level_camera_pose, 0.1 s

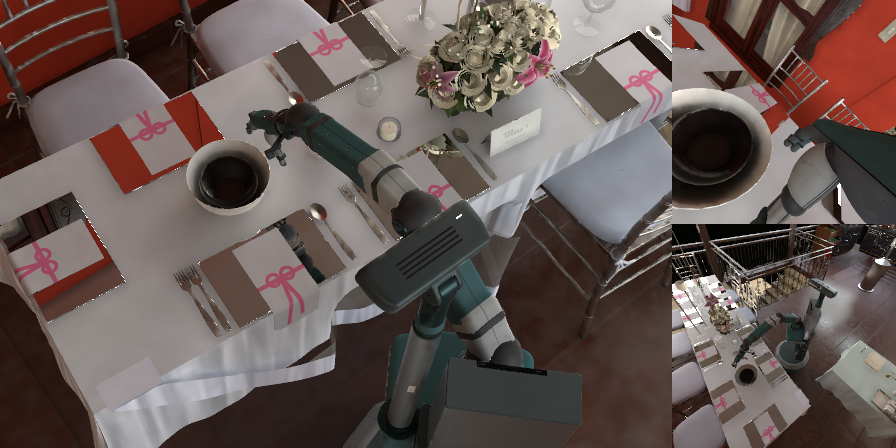R -83 1863 1291, 0 100 0, -64 0 77, 96, tips 15 -15 122, 21 105 124, 4 107 124. Camera 1999, 4 86 50, 100 -4 0
R479966573500600500436500577096t500500500i500500500m500500500

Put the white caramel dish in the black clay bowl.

R491968579500600500441500581096t500502501i500503499m500501501
